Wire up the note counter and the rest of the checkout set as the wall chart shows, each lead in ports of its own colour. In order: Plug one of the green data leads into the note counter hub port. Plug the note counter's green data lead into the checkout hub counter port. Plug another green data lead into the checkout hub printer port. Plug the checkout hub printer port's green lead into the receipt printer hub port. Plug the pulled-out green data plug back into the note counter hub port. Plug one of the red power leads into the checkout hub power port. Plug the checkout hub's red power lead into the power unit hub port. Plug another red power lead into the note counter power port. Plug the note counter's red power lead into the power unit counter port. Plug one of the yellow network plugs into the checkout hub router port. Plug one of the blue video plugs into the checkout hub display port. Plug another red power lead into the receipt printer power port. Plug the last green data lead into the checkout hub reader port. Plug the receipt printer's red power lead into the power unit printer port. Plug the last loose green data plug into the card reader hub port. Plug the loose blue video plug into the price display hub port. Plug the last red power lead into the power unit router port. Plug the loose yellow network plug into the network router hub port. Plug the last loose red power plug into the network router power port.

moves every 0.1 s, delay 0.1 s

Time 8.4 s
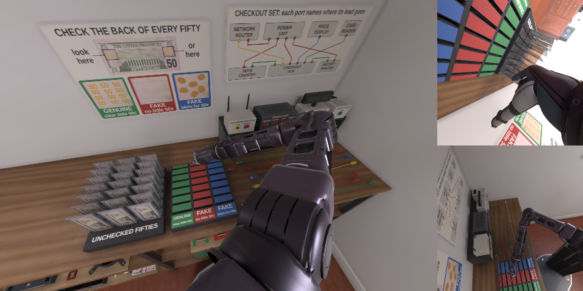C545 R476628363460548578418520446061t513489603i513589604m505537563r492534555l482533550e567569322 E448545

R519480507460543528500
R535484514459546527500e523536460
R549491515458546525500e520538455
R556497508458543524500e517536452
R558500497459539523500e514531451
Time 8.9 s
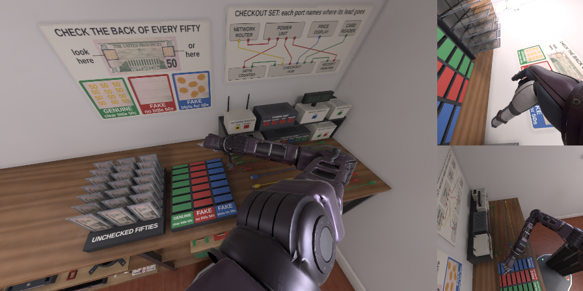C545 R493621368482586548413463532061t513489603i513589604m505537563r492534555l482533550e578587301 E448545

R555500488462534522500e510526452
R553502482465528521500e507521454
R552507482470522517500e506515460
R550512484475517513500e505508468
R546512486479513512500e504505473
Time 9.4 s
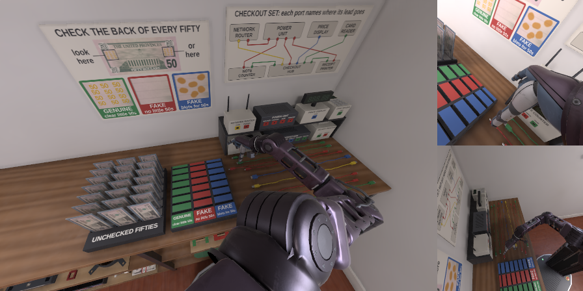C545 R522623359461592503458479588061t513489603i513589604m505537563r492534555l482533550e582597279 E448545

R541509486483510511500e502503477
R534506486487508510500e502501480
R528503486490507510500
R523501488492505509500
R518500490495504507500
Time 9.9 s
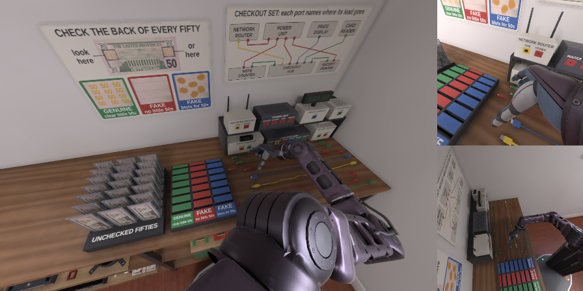C545 R541627351443581488476497597061t513489603i513589604m505537563r492534555l482533550e583598268 E448545

R513499493497503505500
R507499495498502503500
R502499498
hold
hold
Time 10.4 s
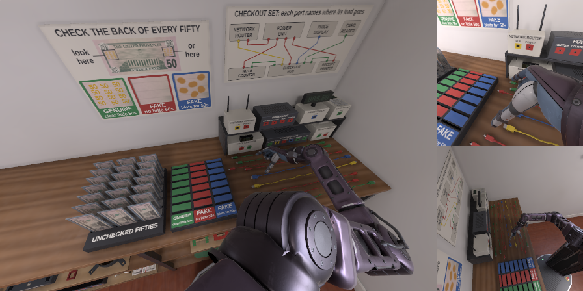C545 R546626348437576487480500598061t513489603i513589604m505537563r492534555l482533550e583598265 E448545

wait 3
R497499500
hold
hold
R498500499
hold
R498501500
R499506500e501505502
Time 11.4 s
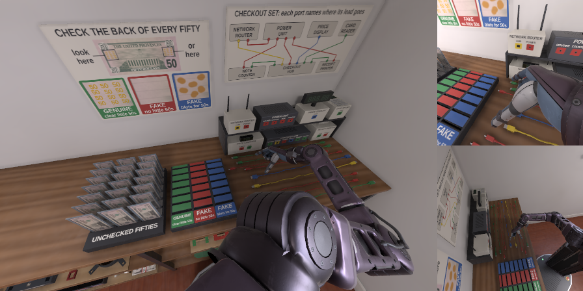C545 R545626348437576487479500598061t513489603i513589604m505537563r492534555l482533550e583598265 E448545

R499514500e501513501
R499521500e500521501
R498526500e499524501
R498526500e499524501
R499523500e499523501
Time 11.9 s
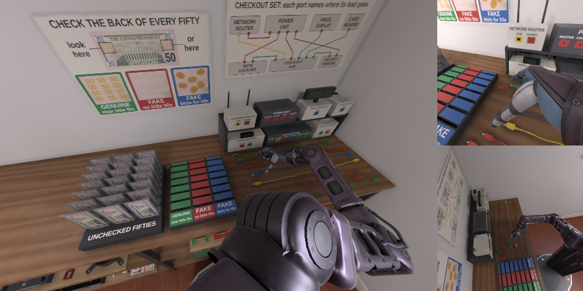C545 R545628348437576487479500598061t513489603i513589604m505537563r492534555l482533550e583599265 E448545

R499521499e500522501
R499517499e501520501
R498511500e502515502
Re501507502
hold
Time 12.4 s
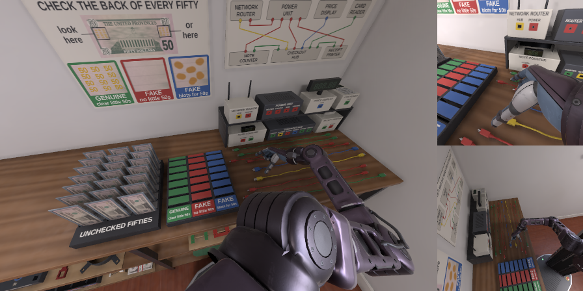C545 R545626348437576487479500598061t513489603i513589604m505537563r492534555l482533550e583598265 E448545

R499499499
hold
hold
R497504507t500511501i500489501
R494507515
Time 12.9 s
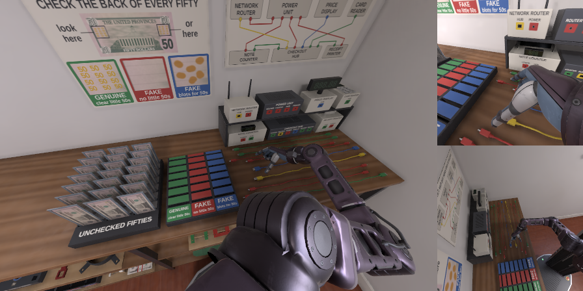C545 R545626349437576487479500598060t513490603i513589604m505537563r492534555l482533550e583598266 E448545

R493509521t500513501i500486501
R493509522t500512500i500489500
R493509522t500505500i500494500
R492510522500500499500t500505500i500495500
R492510523t500503500i500497500
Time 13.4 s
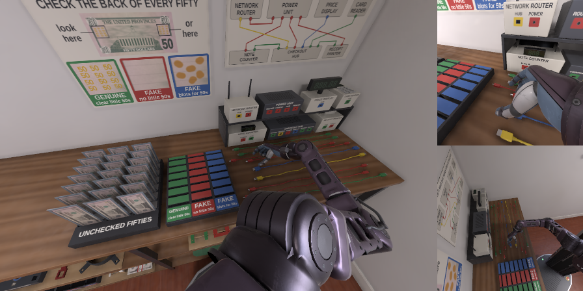C545 R542631359437576487479500598035t513506605i513571605m505537563r492534555l482533550e580600277 E448545

R492510523t500514499i500486499m500500498r500500499l500500499
R493510523t500502500i500496500m500500499r499500500l501500500
R493509522i500502500r500500501
R493509522m500500501r500500501l500500501
R492510523t500498500
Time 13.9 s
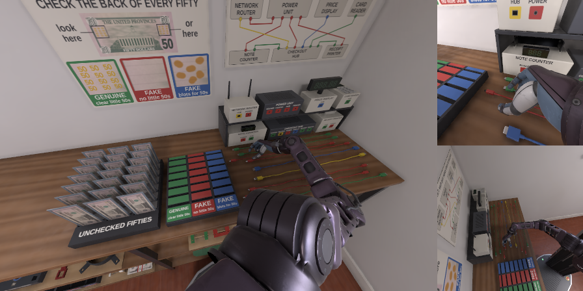C545 R539636371437576486479500598027t513511605i513566605m505537562r491534556l482533550e575601290 E448545

R492510523
R493509522
R493510522500500500500
R493510522
R493510522500500499500
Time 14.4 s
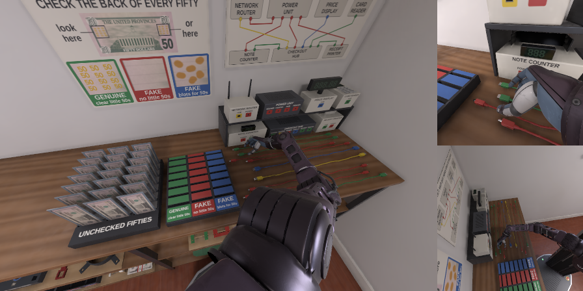C545 R536642384437576486479500598030t513510605i513568605m505537562r492534556l482533550e567601303 E448545

R493509522
R493508520
R494507516
R497504509
hold
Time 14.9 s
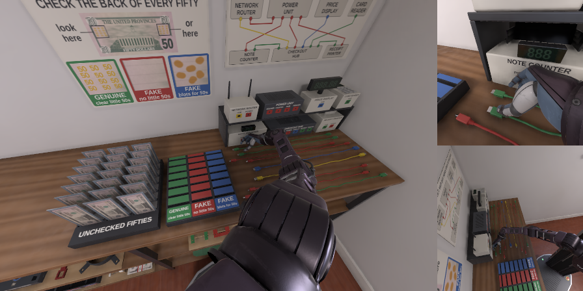C545 R533647394437576486479500598030t513510605i513568605m505537562r492534556l482533550e557599314 E448545

R499499499
hold
R499499499
hold
R494503498t500504500i500497500r500500499
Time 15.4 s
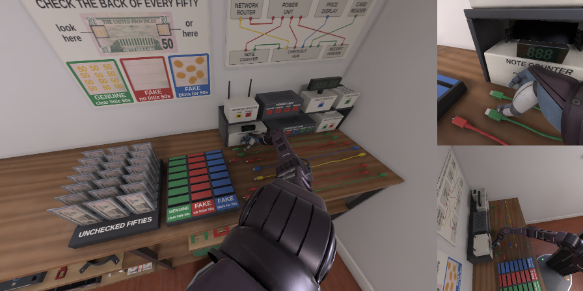C545 R533647394437577486479500598030t513510605i513568605m505537562r492534556l482533550e557599314 E448545

R484510495500501500500t500509499i500492499m500500498r500500498l501500498
R480515494t500504500i500497500m500499500r500500499l501500500
R486517495500501500500t500499500i500501500
R493514498m500500501r500500501l500500501
Rt498496500
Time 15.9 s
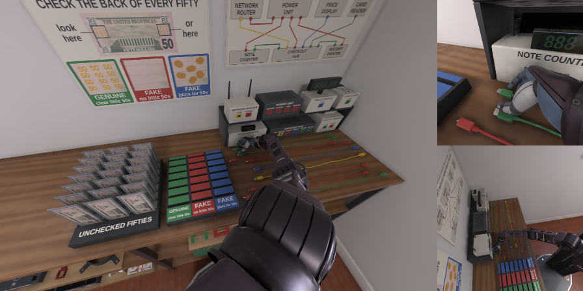C545 R527653393437576487480500598023t518515604i513565605m505536562r492534555l482533550e554603313 E448545

Rt494496500
Rt493497500
Rt492497500
Rt494504500i500495500
R500502498
R500501498t495505500
Ri500496500
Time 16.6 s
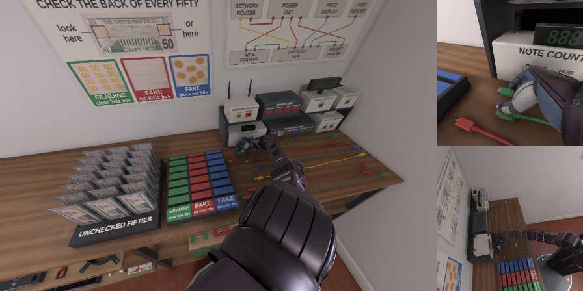C545 R527653393437576487480501598022t518515604i513562605m505537562r492534556l482533550e554603313 E448545

Rt495504500i500496500
Rt495503500i500496500
Rt496503500i500496500
Rt498504500i499496500
Rt499504500i499496500
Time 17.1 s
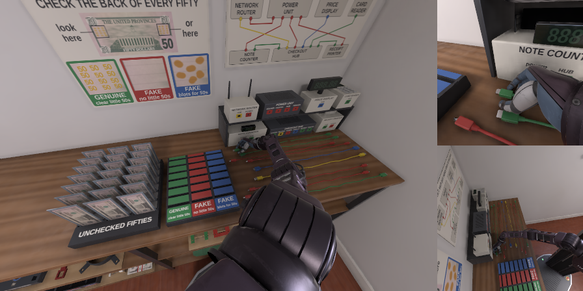C545 R527654393437577487480501598014t513520604i513557605m505537562r492534556l482533550e554603312 E448545

Rt500504500i500496500
R499500499t500504500i501495500
Rt500504500i501495500
Rt499504500i500495500
Rt500501500i500499500
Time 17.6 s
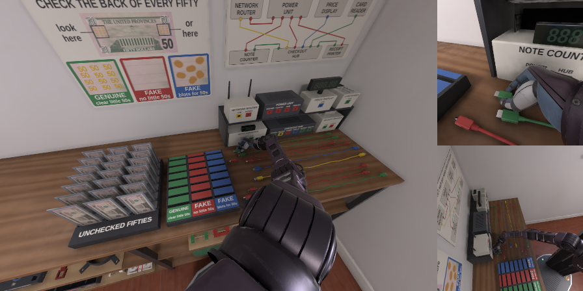C545 R527654393437577487480501598006t513525605i513552606m505537562r492534556l482533550e554603312 E448545

R499494499500502500500t500508497i501492497m500500499r500500499l500500499
R500485499500504501500t501516494i503484493m500500497r500500497l500500498
R500478499499508503500t501518494i503483493l501500498
R501477498498513505500t501511497i502490497m500500497l501500498
R501479497497517506500t501509497i501492497m500500497r500500498l501501498e521499481
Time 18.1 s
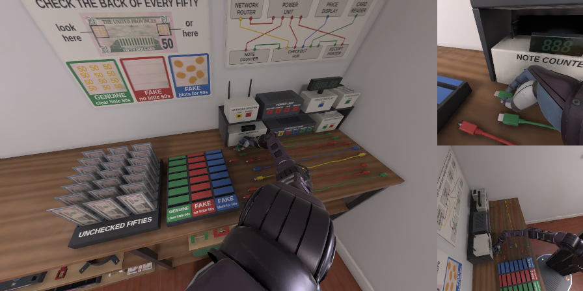C545 R527648393434575491489501599004t513527604i514550605m505537560r492534553l482533548e560603307 E448545

R502481497497519507500t501511496i501489496r500500498e521497481
R504482498497519507500t502513496i502487495m500500497r500500498l500500498e518497483
R507483498497518507500t502516495i502485494r500500498l500500498
R509486498497518507500t501509498i501491497m500500497r500500498
R512491497497518506500t501508498i501492497r500500498l500500498
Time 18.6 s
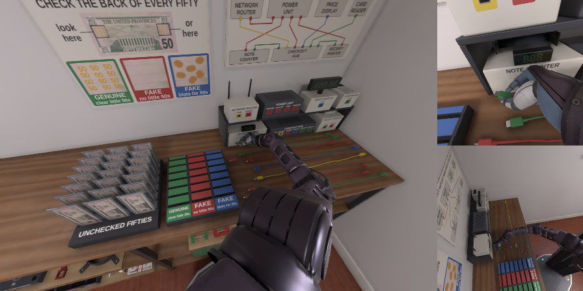C545 R530638393426567511521507598004t513527604i513550605m505537556r492534550l482533546e569602298 E448545

R514495497497519506500m500500498r500501498
R515498497497519507500m500501498l500501498
R514500496497518505500i501492498
R513500495497518501500
R513500495498519497500r500501499l500501499
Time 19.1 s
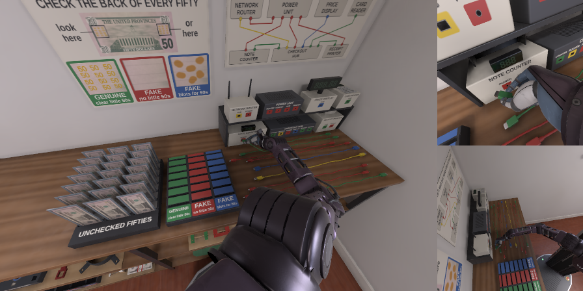C545 R538636392427561532551516585005t513526604i513550605m506538553r492534548l482534543e569607290 E448545

R513501494498519495500t501510497i501491497
R512500494498519494500t501512497i502489496
R511501494498519493500t502514496i503487495r499501499
R510502495498518493500t502516495i503485494
R510504497498518493500t502517494i503483493
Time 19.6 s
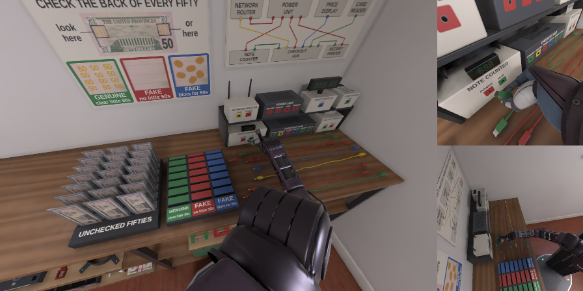C545 R545637390448568552577512562005t513527604i514550605m506538553r492536547l482535542e560616285 E448545

R507507500498519493500t502519493i502481492
R503509505497519493500
R500510508497518493500
R497509510498518493500t504519492e473504520
R495509511498515494500t505517494i498483493
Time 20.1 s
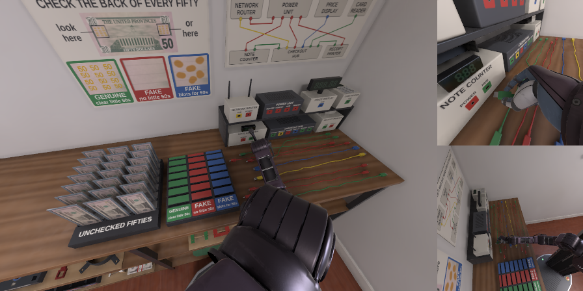C545 R549641392475575561594504533004t511527604i518549605m506538553r491536547l482535542e546621291 E448545

R495510513499509496500t506519493i499481491
R496508511t506512496i499487495
R498504505t503508498i501493498
Rt501508498
Rt499508497
